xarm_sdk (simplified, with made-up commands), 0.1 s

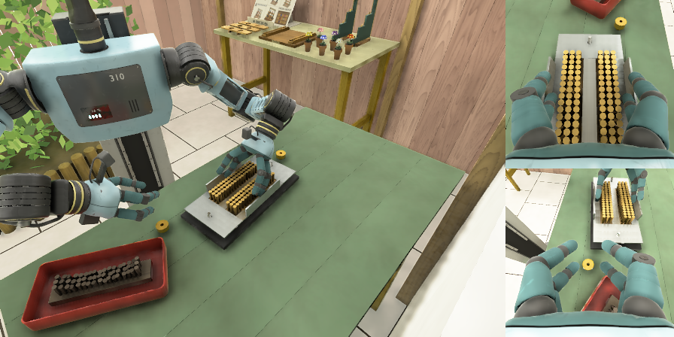R 409 34 133, -37 68 -63, 87 50 3, 32, tips 19 -24 131, 19 24 131, -19 24 131, -19 -24 131. L 374 269 69, 35 -65 -67, -88 -48 1, 107, tips 19 62 131, 19 -62 131, -19 -60 132, -19 60 132. Base. Camera 916 107 582, -72 26 -64, 36 93 -3
right.set_servo_cartesian([408.6, 33.6, 132.6, 177.6, -50.9, 121.8])
right.set_gripper_position(245)
right.move_thumb(19.0, -24.2, 130.7)
right.move_index(18.6, 24.2, 130.9)
right.move_middle(-18.6, 23.9, 131.2)
right.move_ring(-18.6, -24.3, 131.0)
left.set_servo_cartesian([374.4, 268.6, 69.3, 179.4, -47.6, -61.1])
left.set_gripper_position(816)
left.move_thumb(18.6, 61.6, 131.2)
left.move_index(18.6, -61.8, 131.3)
left.move_middle(-18.6, -60.0, 132.1)
left.move_ring(-18.6, 60.1, 132.2)
base.move(0.0, 0.0, 0.0)

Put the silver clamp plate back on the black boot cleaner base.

right.set_servo_cartesian([407.7, 36.0, 129.4, 162.9, -42.7, 143.1])
right.set_gripper_position(219)
right.move_thumb(18.0, -24.2, 130.7)
right.move_index(18.6, 23.3, 130.9)
right.move_middle(-18.6, 22.9, 131.2)
right.move_ring(-18.6, -23.3, 131.0)
left.set_servo_cartesian([374.5, 268.9, 97.6, 179.4, -47.6, -61.1])
left.set_gripper_position(765)
left.move_thumb(18.6, 57.6, 131.2)
left.move_index(18.6, -57.8, 131.3)
left.move_middle(-18.6, -58.0, 131.1)
left.move_ring(-18.6, 58.1, 131.2)
